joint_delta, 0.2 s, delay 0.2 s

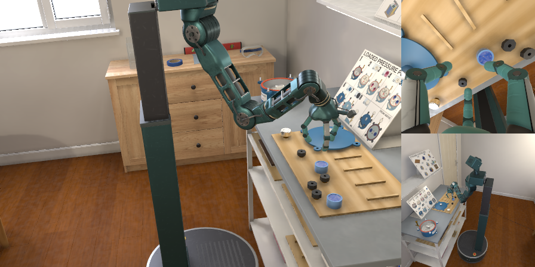R joints 41 26 107 36 -107 138, 444 -237 99, 0 0 -100, -94 -34 0, 71, tips 0 -44 152, 38 22 152, -38 22 152. Torso joints 696. Base. Camera -83 -1428 782, 8 89 -45, 99 -13 -8

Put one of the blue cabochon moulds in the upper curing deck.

R543523423505532451501t500500500i500500500m500500500 B500500500
